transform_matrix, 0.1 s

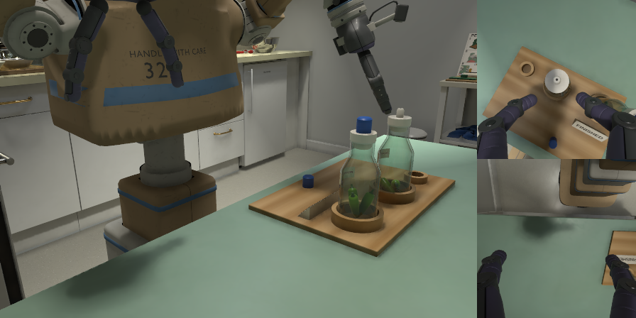R 327 -271 245, 0 0 -100, 0 100 0, 126, tips 0 -74 146, 0 74 147. L 484 121 183, 38 21 -90, 49 -87 1, 51, tips 0 34 146, 0 -33 147. Base. Camera 768 -539 302, -66 69 -31, 73 69 -2
right matrix: -1.000 0.001 -0.003 0.327 0.001 1.000 0.000 -0.271 0.003 0.000 -1.000 0.245; gripper: 0.126; thumb: 0.000 -0.074 0.146; index: 0.000 0.074 0.147
left matrix: 0.785 0.493 0.375 0.484 0.448 -0.870 0.206 0.121 0.428 0.006 -0.904 0.183; gripper: 0.051; thumb: 0.000 0.034 0.146; index: 0.000 -0.033 0.147
base: 0.000 0.000 0.000

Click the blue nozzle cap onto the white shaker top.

right matrix: -1.000 0.001 -0.001 0.327 0.001 1.000 -0.001 -0.271 0.001 -0.001 -1.000 0.245
left matrix: 0.786 0.494 0.371 0.438 0.448 -0.869 0.208 0.102 0.425 0.002 -0.905 0.167; gripper: 0.050
